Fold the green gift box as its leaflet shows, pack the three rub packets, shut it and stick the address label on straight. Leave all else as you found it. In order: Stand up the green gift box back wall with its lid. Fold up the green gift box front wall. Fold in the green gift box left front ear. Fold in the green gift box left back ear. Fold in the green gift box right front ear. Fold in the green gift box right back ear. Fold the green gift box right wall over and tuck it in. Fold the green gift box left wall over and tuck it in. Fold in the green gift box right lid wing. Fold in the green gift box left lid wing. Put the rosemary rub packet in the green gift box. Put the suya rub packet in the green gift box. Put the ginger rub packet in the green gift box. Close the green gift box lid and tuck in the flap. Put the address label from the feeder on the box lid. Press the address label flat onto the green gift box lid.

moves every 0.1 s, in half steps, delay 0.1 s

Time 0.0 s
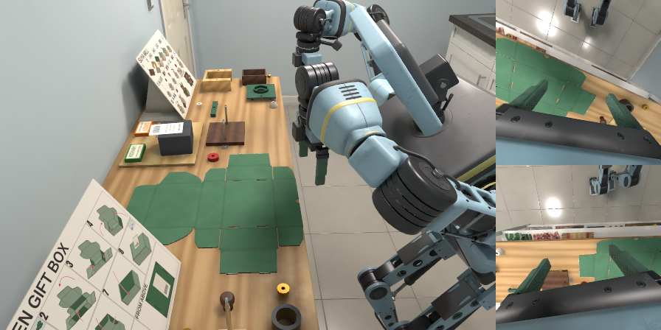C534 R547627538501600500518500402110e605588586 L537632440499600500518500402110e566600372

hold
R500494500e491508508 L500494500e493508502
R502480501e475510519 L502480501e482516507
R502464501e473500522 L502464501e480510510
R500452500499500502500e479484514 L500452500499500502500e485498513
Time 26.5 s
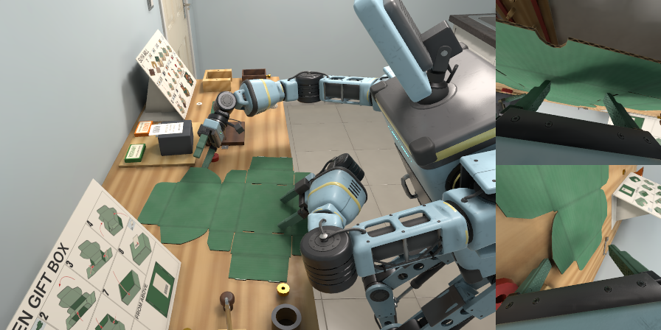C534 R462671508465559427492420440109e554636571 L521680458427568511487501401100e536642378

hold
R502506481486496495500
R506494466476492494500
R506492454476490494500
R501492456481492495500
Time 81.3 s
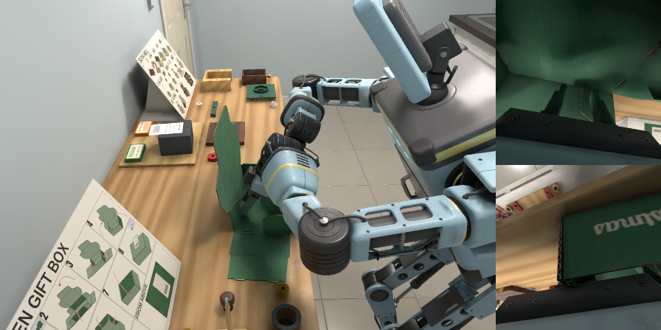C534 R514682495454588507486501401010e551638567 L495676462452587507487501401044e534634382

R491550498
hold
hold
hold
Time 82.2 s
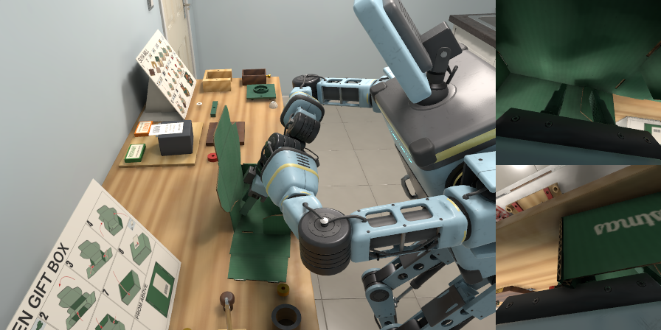C534 R514682495454589507486501401010e551638567 L495676462452587507487501401044e534634382

R490546497502498514500
R488546499504498518500
R488544499504498521500
R491546498502498520500
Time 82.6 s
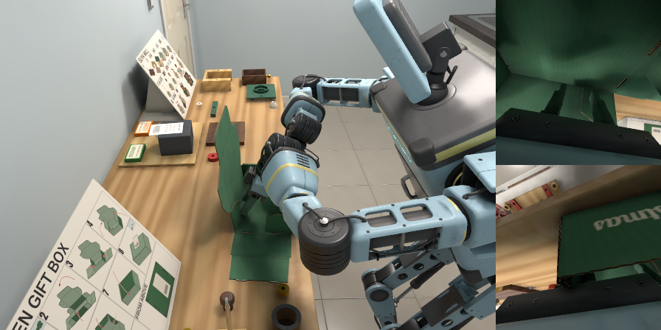C534 R514682495451587507487501401010e551638567 L495676462452587507487501401044e534634382

hold
hold
hold
hold
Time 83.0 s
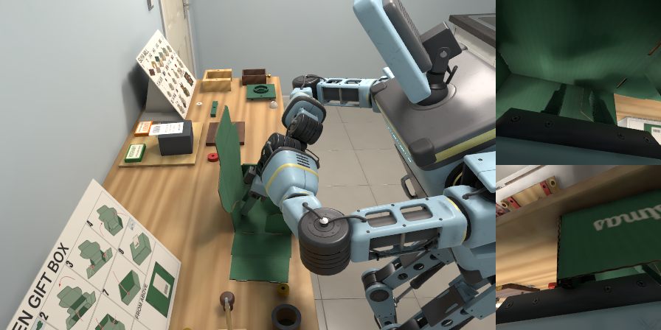C534 R513681495449586507487500401010e551638567 L495676462452587507487501401044e534634382

hold
hold
hold
hold
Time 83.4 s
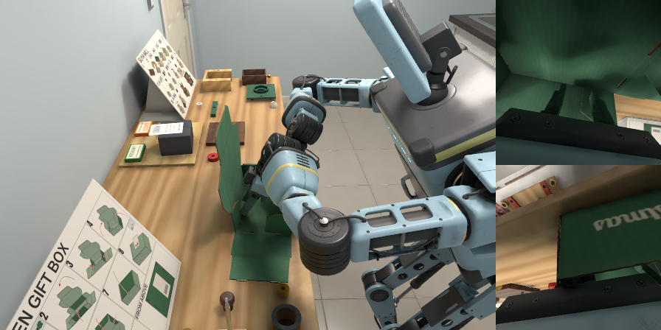C534 R513681495449586507487500401010e551638567 L495676462452587507487501401044e534633382

hold
hold
R493548499502498517500
R493546499504498521500
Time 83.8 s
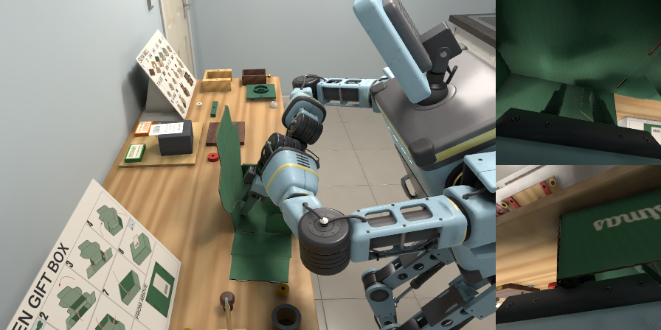C534 R513681495449586507487500401010e551638567 L495676462452587507487501401044e534633382

R493546499504498521500
R496548499502498520500
R497550498504498518500
R498552499 L494504501500500500500
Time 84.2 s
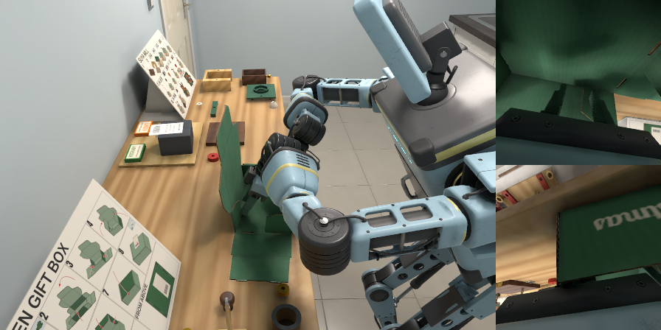C534 R512680495444582508486500401010e551638567 L495676462452587507487501401044e534633382

hold
hold
hold
hold
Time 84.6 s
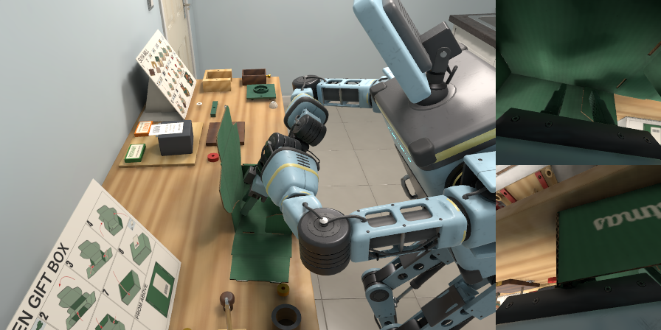C534 R512680495443582508487500401010e551639567 L495676462452587507487501401044e534633382

hold
R500538500e502512497 L512464497500500497500
R500524500 L533426490499500494526
R500520500 L542418472498500483500
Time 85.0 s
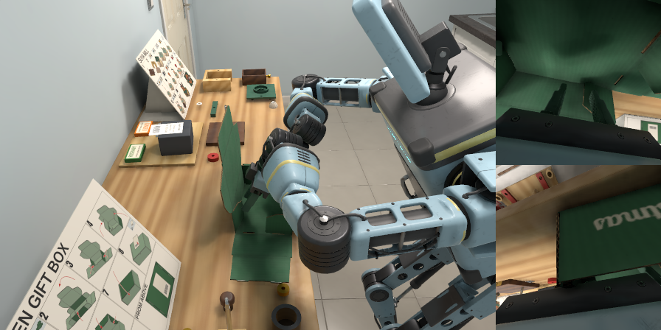C534 R512680495444583508487500401010e551638567 L497670461453588507487501401045e534632381

R498520499 L542432452498500473500
L528458428500500474500
L511486407500500477500e518496421
L503502398502500478500e526504411
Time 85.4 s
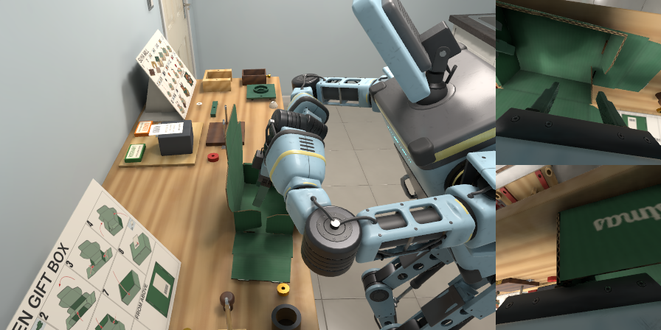C534 R513680495442581508488500401010e551637567 L505658449468594506488502401070e535625373

L502504400503502482500e531508415
L500506399503502482500e535510419
L499508400502500481500e538510425
L498526408500500480500e536516437
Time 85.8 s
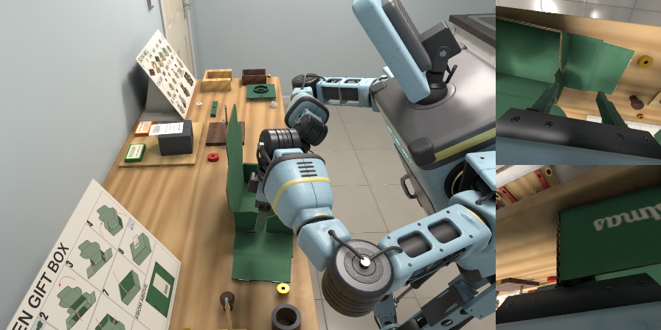C534 R513679495442581507488500401010e551637567 L506658426481598509487506401070e542627354

L498548418502500478500e533522447
L496570436500500477500
L496584454499500479500
L496574476498500486500
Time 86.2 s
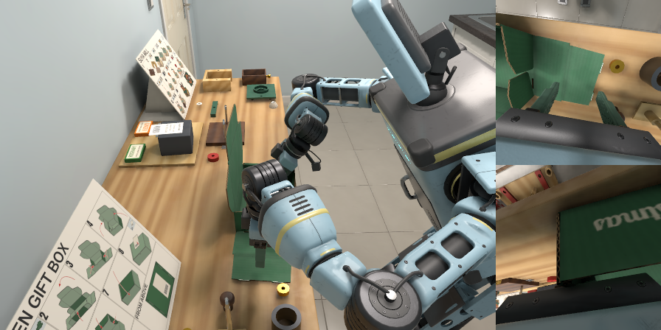C534 R513680495442581507488500401010e551638567 L505670410497600509488509401070e549632343

L496556492
L499542502
L499538502
L499524502
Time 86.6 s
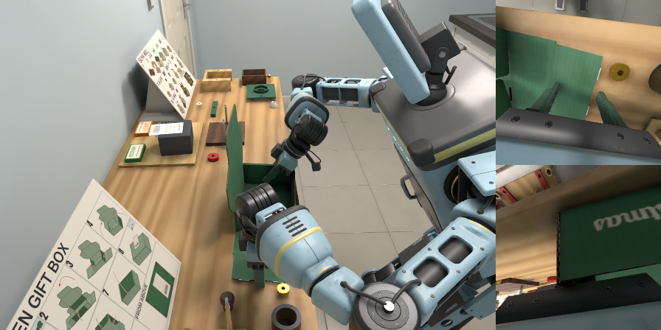C534 R513680495442581507488500401010e551637567 L505682408501600509489509401070e551638342

hold
hold
L505514506
L510512513502498497500
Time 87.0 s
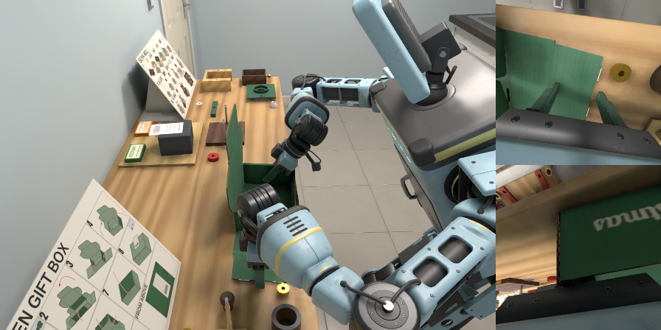C534 R513680495442581507488500401010e551637567 L505682408500600507489507401070e550638342

L511510521
L511508529
L507506523
L505504516
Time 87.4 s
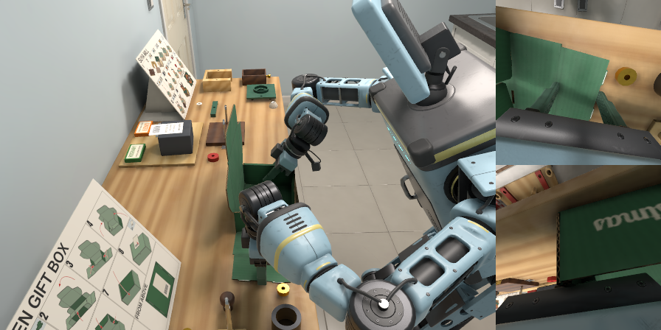C534 R513680495442581507488500401010e551637567 L506682410500600507490507401072e549638343

L505502514
L505498514
L503492515
L503486515506500499500
L502484517
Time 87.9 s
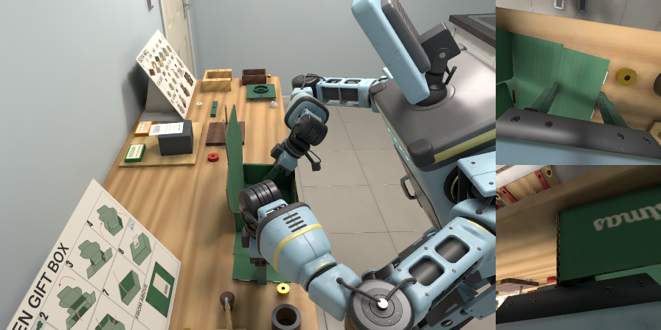C534 R513680495442581507488500401010e551637568 L506681410501600507490507401073e549638344

L502482517
L504482518
L504484518
L502490517
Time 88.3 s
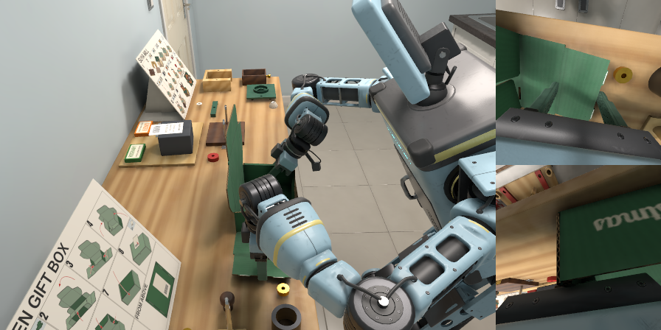C534 R513680495442581507488500401010e551637568 L506678411500600507490507401073e549637344

hold
hold
hold
L500510500
